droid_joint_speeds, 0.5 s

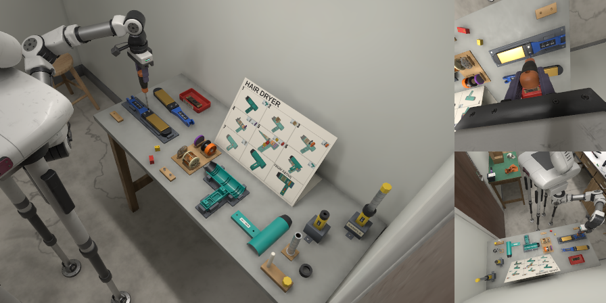R joints -53 108 67 106 66 105 141, 671 -31 218, 1 0 -100, 35 94 0, 31. Torso joints 507. Base. Camera -141 -793 1021, 60 27 -75, 48 -87 7

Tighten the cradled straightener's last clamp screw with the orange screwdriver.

[-0.08, 0.21, 0.13, -0.01, -0.15, -0.20, -2.04, 0.81, -0.001, 0.000, 0.000, 0.000]
